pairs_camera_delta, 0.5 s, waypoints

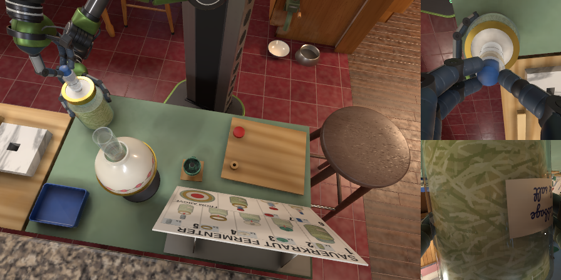R -388 -113 790, 47 88 0, 85 -46 25, 100, tips 0 -58 145, 12 59 147, -12 59 147. L -377 -184 625, -4 38 92, -36 86 -37, 14, tips 0 15 145, 12 -16 146, -12 -16 146. Base. Camera 1534, 6 -41 -91

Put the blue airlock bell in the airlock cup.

R: position x=+0 y=+0 z=+1 grip=-15 thumb thumb_x=+0 thumb_y=+34 thumb_z=-1 index index_x=+0 index_y=-28 index_z=+0 middle middle_x=+0 middle_y=-29 middle_z=+0 | L: position x=+0 y=+1 z=+2 rotation rx=+0.0 ry=-0.1 rz=+0.0 grip=-1 thumb thumb_x=+0 thumb_y=+1 thumb_z=+0 index index_x=+0 index_y=-1 index_z=+0 middle middle_x=+0 middle_y=-1 middle_z=+0 | base forward=+0 left=+0 turn_left=+0.0
